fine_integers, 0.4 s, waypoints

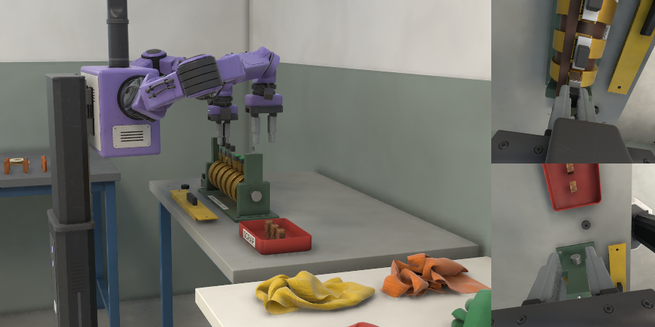R 386 -303 1082, 0 0 -100, -100 7 0, 34. L 428 150 1012, 1 0 -100, -100 6 -1, 12. Base. Camera -384 -2103 1356, 36 92 -17, 93 -37 0
38598,-30339,108215,-21444,22945,-53,3418,42849,14970,101186,-21461,22890,-85,1161,0,0,0

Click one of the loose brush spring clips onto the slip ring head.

38822,-30342,108127,-21456,22957,-30,3478,42865,14998,99576,-21501,22940,-9,9,-3,0,-2
